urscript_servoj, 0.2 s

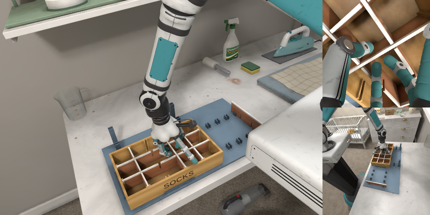R joints -33 48 108 -10 29 -42, 460 232 83, -4 -13 -99, 11 98 -13, 25, tips 0 -21 147, 108 -35 134, 12 17 146, -12 17 147, -114 -37 128. Torso joints 798. Camera -40 501 712, 71 -36 -61, -53 -84 -13
servoj([-0.5693, 0.8451, 1.8920, -0.1718, 0.5101, -0.7295])
rq_move(214)
set_thumb([0.000, -0.021, 0.147])
set_index([0.108, -0.035, 0.134])
set_middle([0.012, 0.017, 0.146])
set_ring([-0.012, 0.017, 0.147])
set_little([-0.114, -0.037, 0.128])
set_torso([0.798])

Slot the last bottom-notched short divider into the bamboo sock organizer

servoj([-0.5331, 0.7624, 1.9652, -0.1674, 0.5070, -0.7699])
set_thumb([0.000, -0.020, 0.147])
set_index([0.112, -0.036, 0.131])
set_little([-0.113, -0.037, 0.129])
